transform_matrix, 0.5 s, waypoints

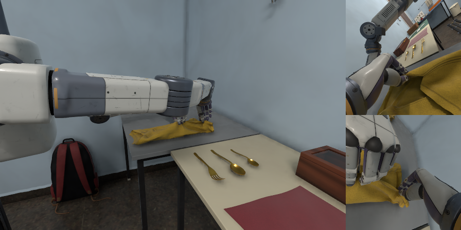R 749 50 845, 18 -1 -98, 52 85 9, 0, tips 14 40 125, 22 49 125, 3 49 126, -12 47 122, -28 49 109. L 628 75 846, 15 -48 -86, -10 86 -50, 0, tips 16 -37 125, 23 -50 126, 4 -47 125, -13 -47 122, -27 -49 109. Camera 186 -601 1142, 49 82 -31, 86 -51 0
right matrix: -0.834 0.521 0.181 0.749 0.529 0.849 -0.009 0.050 -0.158 0.088 -0.983 0.845; gripper: 0.000; thumb: 0.014 0.040 0.125; index: 0.022 0.049 0.125; middle: 0.003 0.049 0.126; ring: -0.012 0.047 0.122; little: -0.028 0.049 0.109
left matrix: -0.983 -0.104 0.151 0.628 -0.165 0.859 -0.484 0.075 -0.080 -0.501 -0.862 0.846; gripper: 0.000; thumb: 0.016 -0.037 0.125; index: 0.023 -0.050 0.126; middle: 0.004 -0.047 0.125; ring: -0.013 -0.047 0.122; little: -0.027 -0.049 0.109

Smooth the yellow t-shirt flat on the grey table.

right matrix: -0.825 0.532 0.193 0.752 0.542 0.840 -0.001 0.065 -0.162 0.103 -0.981 0.831; thumb: 0.019 0.072 0.109; index: 0.019 0.031 0.117; middle: 0.005 0.038 0.120; little: -0.028 0.050 0.109
left matrix: -0.983 -0.104 0.152 0.631 -0.166 0.859 -0.484 0.091 -0.080 -0.501 -0.862 0.834; thumb: 0.019 -0.070 0.110; index: 0.019 -0.032 0.118; middle: 0.005 -0.039 0.120; ring: -0.012 -0.047 0.122
